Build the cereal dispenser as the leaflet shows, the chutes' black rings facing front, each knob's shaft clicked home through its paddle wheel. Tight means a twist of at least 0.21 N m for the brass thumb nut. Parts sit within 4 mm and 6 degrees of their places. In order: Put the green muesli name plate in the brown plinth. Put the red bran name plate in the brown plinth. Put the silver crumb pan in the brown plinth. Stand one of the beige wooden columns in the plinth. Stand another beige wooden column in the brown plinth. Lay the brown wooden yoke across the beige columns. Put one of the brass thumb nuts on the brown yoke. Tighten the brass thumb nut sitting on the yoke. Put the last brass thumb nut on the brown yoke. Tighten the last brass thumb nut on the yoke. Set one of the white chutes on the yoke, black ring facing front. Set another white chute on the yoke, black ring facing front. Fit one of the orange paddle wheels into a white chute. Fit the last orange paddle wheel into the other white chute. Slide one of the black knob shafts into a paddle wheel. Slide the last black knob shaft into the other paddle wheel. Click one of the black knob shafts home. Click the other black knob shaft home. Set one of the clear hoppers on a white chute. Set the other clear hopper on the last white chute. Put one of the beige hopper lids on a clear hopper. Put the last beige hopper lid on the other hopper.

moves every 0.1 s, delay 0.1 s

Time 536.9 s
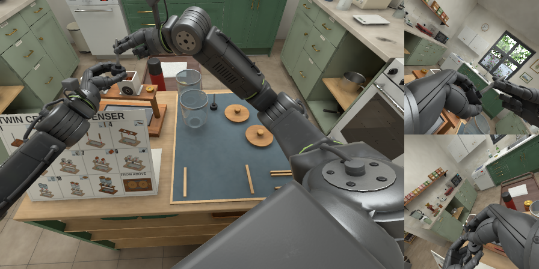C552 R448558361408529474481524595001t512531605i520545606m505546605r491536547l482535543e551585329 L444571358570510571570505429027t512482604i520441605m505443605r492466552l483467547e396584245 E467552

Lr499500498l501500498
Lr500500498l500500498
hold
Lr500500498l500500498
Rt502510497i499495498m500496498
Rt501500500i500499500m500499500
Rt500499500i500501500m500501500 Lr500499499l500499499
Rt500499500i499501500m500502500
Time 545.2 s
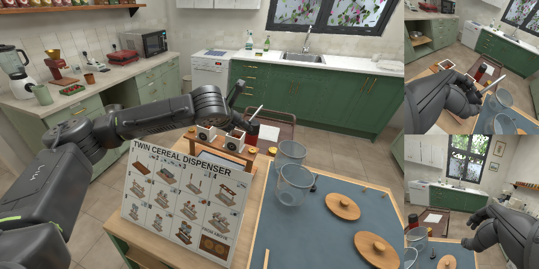C536 R629550309479583552570476567026t513520604i520559606m505559606r491533556l482532550e625563208 L534577362580559507530471409027t513482604i520441605m505443606r491464547l482465543e433563326 E525536

hold
hold
Lt505468488i497518494m500515493
L494499497499499501500
L476498492496496505500e487483497
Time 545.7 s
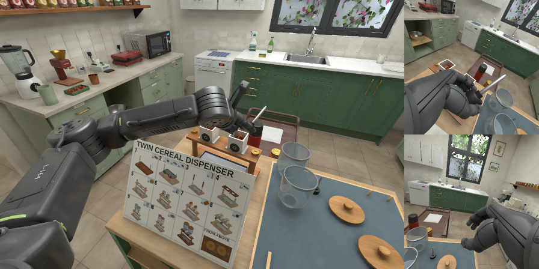C536 R629550308479583552570476567026t513520604i520559606m505559606r491533556l482532550e625563207 L534577362580559507530471409027t514482604i520441605m505444605r491464547l482465543e433563327 E525536

Re500500503 L457497486493492510500e474468493
L442497481491489514500e467457488
L436497480490488516500e466453484
L437498483489487517500t501467487m499513494e470447481
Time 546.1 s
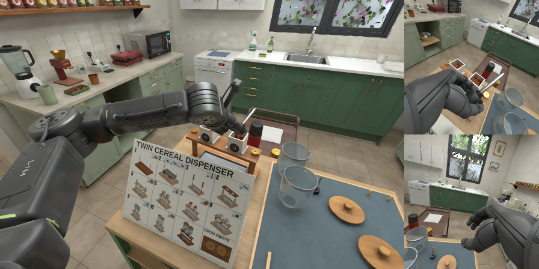C536 R629550308479583552570476567026t513520604i520559606m505559606r491533556l482532550e625563207 L522577358573568509540469414027t515482605i519441605m505444605r491464547l482465543e424552323 E525536

L442499492488486517500e478444480
L451500509487486517500e493447484
L460505526488486517500e507455490
L470517538489487516500e520465498
